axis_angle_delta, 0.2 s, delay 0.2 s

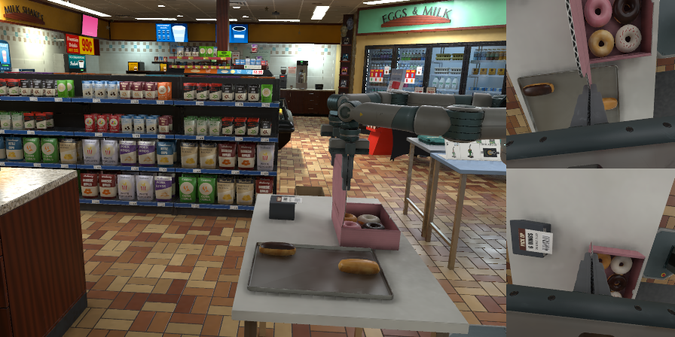R 767 -192 244, -1 0 -100, -100 1 1, 2. L 767 191 243, -1 -1 -100, -100 -1 1, 2. Base. Camera 983 1612 630, 7 -97 -23, -100 -8 2

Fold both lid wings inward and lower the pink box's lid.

right position: -0.4 0.1 0.0; rotation: 0.00 0.02 -1.00 5.0; gripper: 0.4
left position: -0.3 -0.1 0.0; rotation: 0.09 -0.04 1.00 5.0; gripper: 0.4
base: 0.0 0.0 0.0
